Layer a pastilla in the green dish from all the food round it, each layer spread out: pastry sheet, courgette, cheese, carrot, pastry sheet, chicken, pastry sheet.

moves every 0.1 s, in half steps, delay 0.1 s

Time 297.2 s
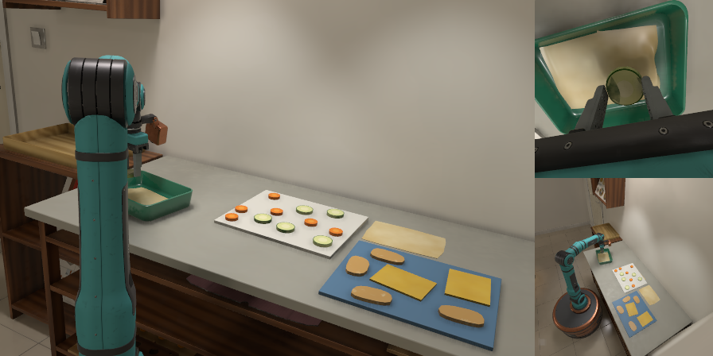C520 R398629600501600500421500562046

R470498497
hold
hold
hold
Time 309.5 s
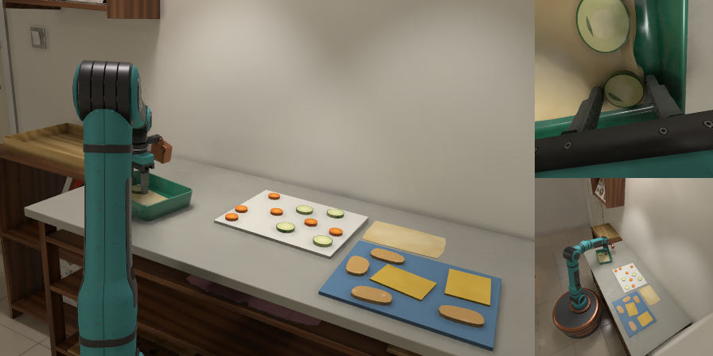C520 R403649616499600500421499561058

R513444491
R538420481
R563418469500500500503
R591438457
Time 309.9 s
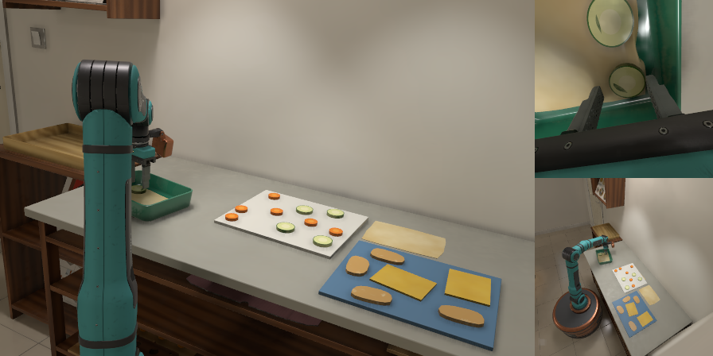C520 R405642615499600500421499561058

R607460449
R617482444
R618492441499500498503
R621496442
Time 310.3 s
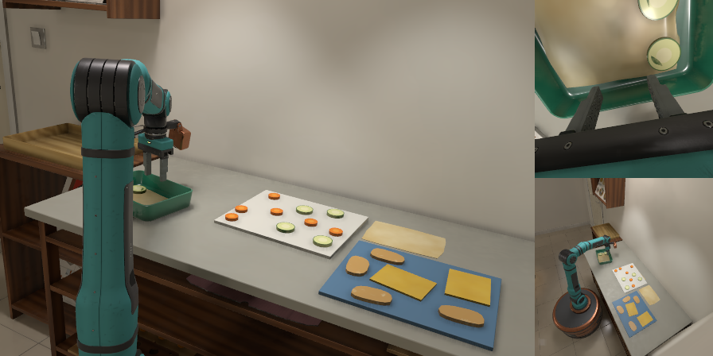C520 R424634606499600500421499562064

R620498441
R623498441
R622498440499500498503
R623498441
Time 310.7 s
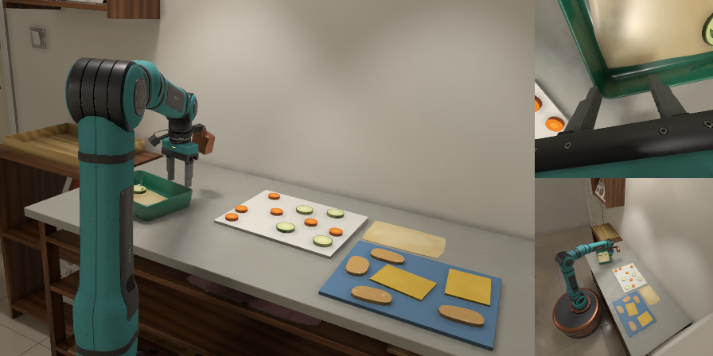C520 R441634598499600500421499562064

R621498442
R621498442
R621498442
R620498441
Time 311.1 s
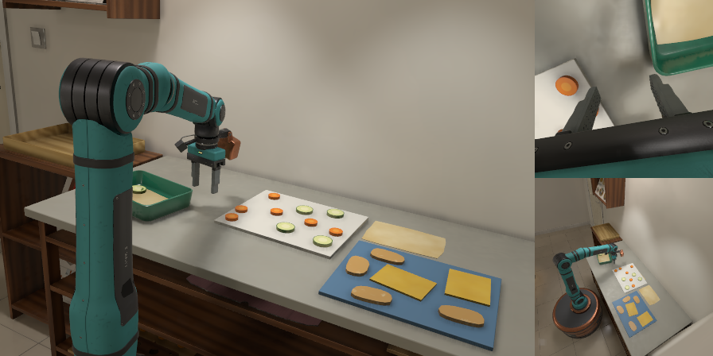C520 R464634587499600500421499562067

R621500442
R621500442
R621498442
R621498442
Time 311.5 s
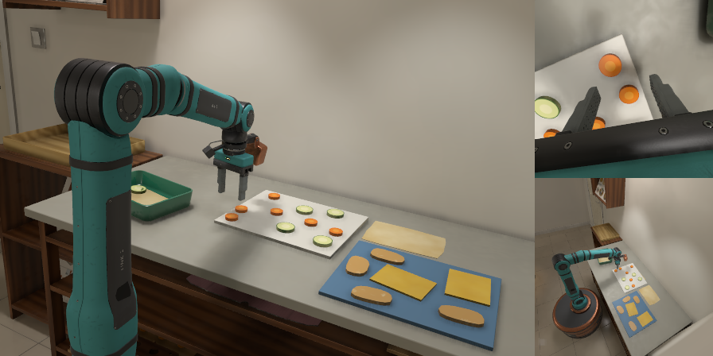C520 R482634578499600500421499562067

R621498442
R621498442
R619498443
R607498449
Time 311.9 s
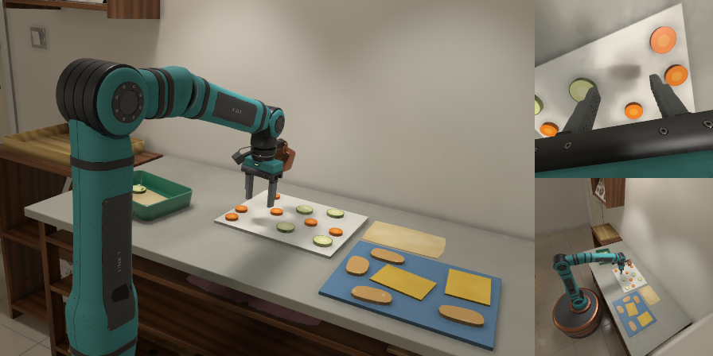C520 R502634568499600500421499562067

R586498457
R554498473
R526498485
hold
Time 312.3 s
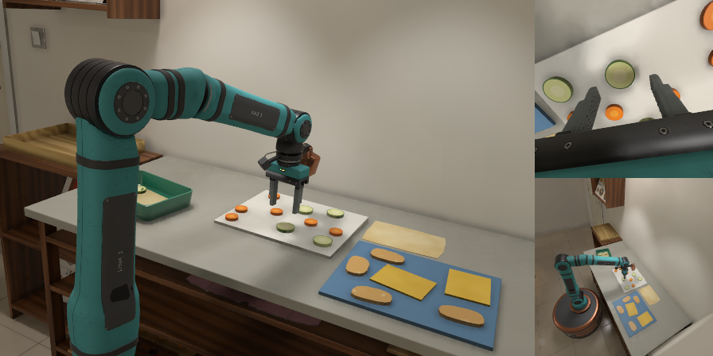C520 R519634560499600500421499562067

hold
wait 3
R498498501
R496500502
hold
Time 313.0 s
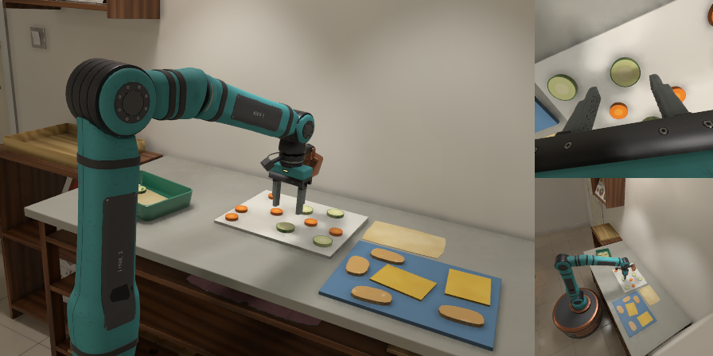C520 R519634560500600500421500562067

hold
hold
R497530499502500499500
R498560501
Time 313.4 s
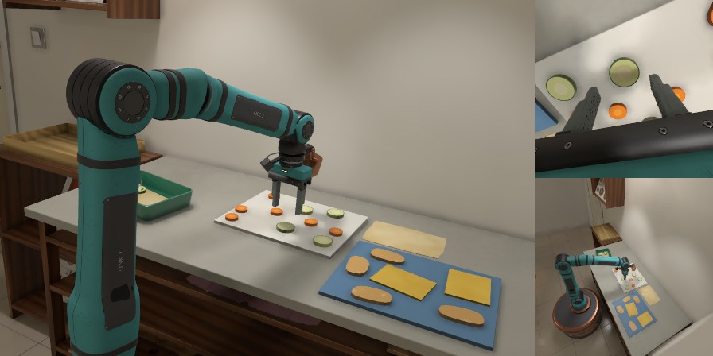C520 R519634561500600500421500562067

R498576501
R498566501
R497544499
R499524498
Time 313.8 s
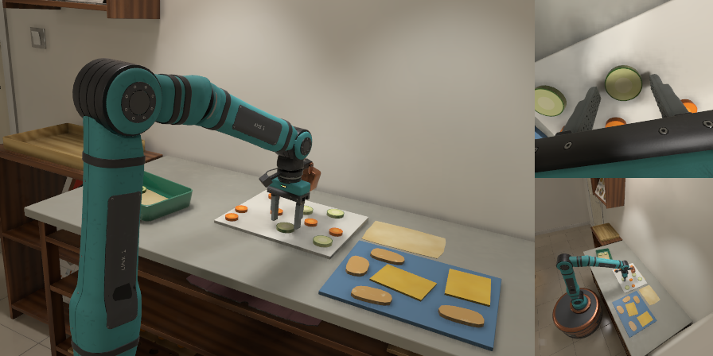C520 R519647561500600500421500562067

R499510498
hold
hold
R497498499500500500478
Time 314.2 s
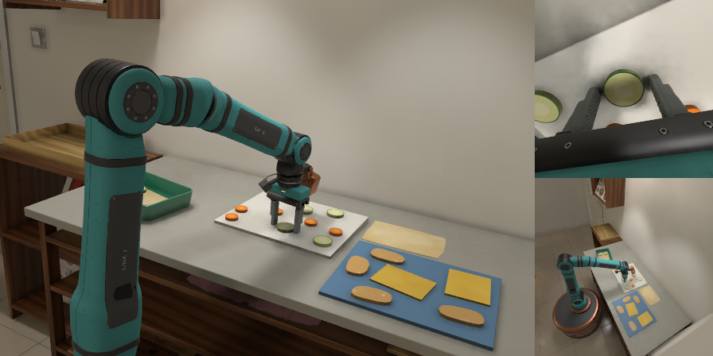C520 R519648561500600500421500562067

hold
hold
R499498498500500500497
hold
